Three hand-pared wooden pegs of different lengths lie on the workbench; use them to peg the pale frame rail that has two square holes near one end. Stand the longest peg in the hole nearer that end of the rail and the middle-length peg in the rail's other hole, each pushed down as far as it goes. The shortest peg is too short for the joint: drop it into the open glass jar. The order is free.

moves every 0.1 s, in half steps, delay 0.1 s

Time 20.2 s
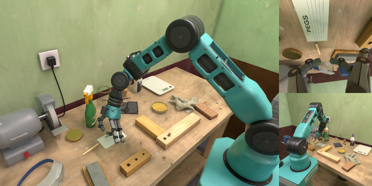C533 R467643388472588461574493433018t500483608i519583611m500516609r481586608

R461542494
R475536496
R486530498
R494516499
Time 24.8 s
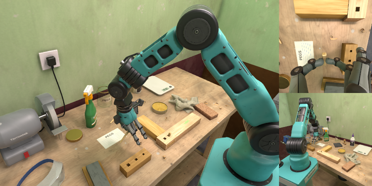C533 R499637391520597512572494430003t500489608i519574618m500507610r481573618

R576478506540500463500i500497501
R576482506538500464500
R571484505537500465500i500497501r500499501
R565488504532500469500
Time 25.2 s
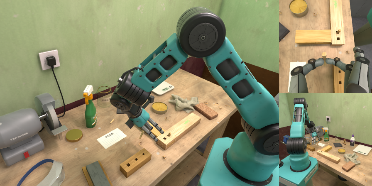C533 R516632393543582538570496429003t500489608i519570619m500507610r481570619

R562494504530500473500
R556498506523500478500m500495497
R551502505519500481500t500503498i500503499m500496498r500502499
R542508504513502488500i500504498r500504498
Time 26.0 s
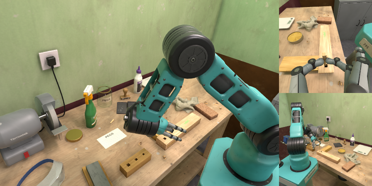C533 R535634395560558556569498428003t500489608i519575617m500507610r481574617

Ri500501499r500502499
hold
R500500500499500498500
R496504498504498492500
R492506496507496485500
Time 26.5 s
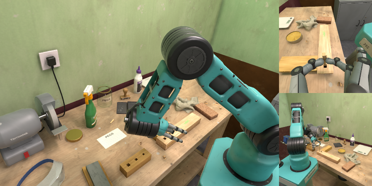C533 R535634394561556556569497428003t500489608i519576616m500507610r481576616

R492508496504498489500
R497508500
R501508502
R500510500
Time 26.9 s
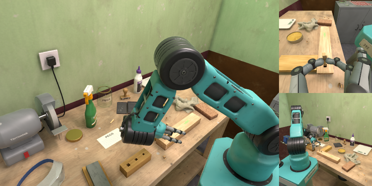C533 R534636394563552558570495429003t500489608i519576616m500507610r481576616

R500510500
R500508500
hold
R500502500
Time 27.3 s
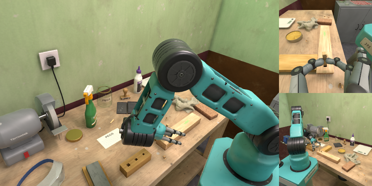C533 R534637394563552558570495429003t500489607i519576616m500507610r481576616

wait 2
R500502500t500501500m500498499
R500504500t500500501m500499500
Rt500499500m500501500
R500500500
R500486500497500502500t500498500i500501500m500502500r500501500
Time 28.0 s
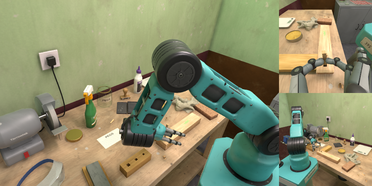C533 R534638394563552558570495429004t500488608i519576616m500507610r481576616

R500470500495500506500t500495500i500505496m500507500r500505496
R501468502488502514500t500493500i500507495m500508499r500506495
R501474502481502524500t500495500i500507494r500507494
R501480502472502533500t500498500i500506495
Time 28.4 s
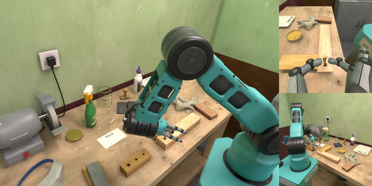C533 R534632394557563552570496429016t500483608i519582612m500514609r481579614

R501484502467502537500
R502486503466502538500r500505496
R502488503466502538500
R501492502479502525500
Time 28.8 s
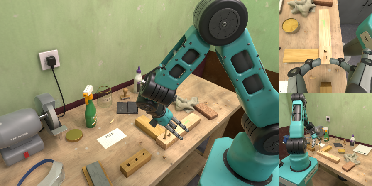C533 R534630394536587533570498428018t500483607i519585609m500515609r481584611

Rr500502498
hold
Rr500501499
R501500502497500502500t500502500m500498500
R501498502485502516500t500505500m500495500
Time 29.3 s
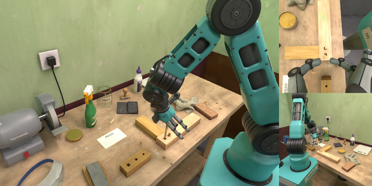C533 R534629394533590530569499428018t500483608i519585609m500515609r481584610

R502494503473502530500
R504492502471502534500t500504500m500495500
R502494503472502533500t500503500m500495500
R501498502476502528500t500503500m500495500
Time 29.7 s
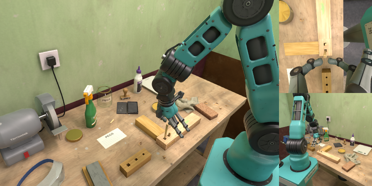C533 R534628394513598512569500427008t500487608i519585609m500510609r481585610

R501500502479502523500t500504500m500495500
Rt500504500m500495500
R501502502496500505500t500504500
R500502500498500501500t500504500
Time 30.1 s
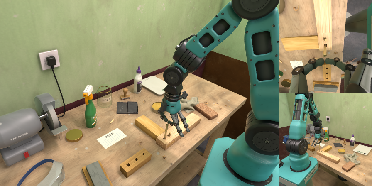C533 R534628394500600500568500427000t500491608i519585609m500505609r481585610

Rt500505500
Rt500505496i500499501m500491494r500501499
R501506502t500502498i500495504m500495497r500496504
R504512505
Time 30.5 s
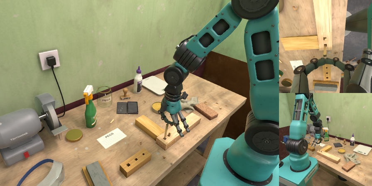C533 R534628394500600500568500427000t500493608i519585609m500504609r481584610

R502516503i500495504
R502516499i500495504
R502514496t500501499i500495503m500496498r500498501
R504516495t500505497i500497502m500491495
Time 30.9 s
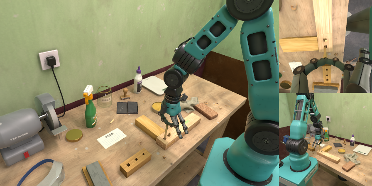C533 R535631395500600500568500427000t500493607i519579614m500503609r481580613

R502520493t500512492i500498501m500481486r500498501
R502524493t500517487i500497502m500474476r500495503
R502526496t500517487i500495503m500474476r500494504
R502530499t500517488i500494503r500494503
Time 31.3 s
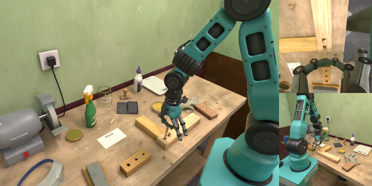C533 R535633394500600500568500427000t500494605i519575616m500503606r481576616

R501534502i500494503m500473477r500494503
R501536502i500495503r500494503
R500536500
R500536500i500496502r500497502
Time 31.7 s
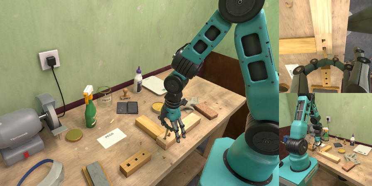C533 R535637394500600500568500427000t500494605i519569620m500503606r481569620

R502536499r500497502
R503534500
R502528499r500498501
Rm500473478
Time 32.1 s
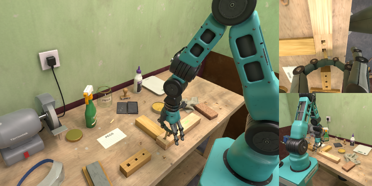C533 R535639394499600500568501427000t500494604i519566621m500504606r481566622

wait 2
R500508500t500514491i500502499m500476482r500502499
R498486501t500504498i500509496m500489494r500510495
R494458505t500492502i500513493m500507501r500516490
R486432508t500488502i500515491m500515502r500515490
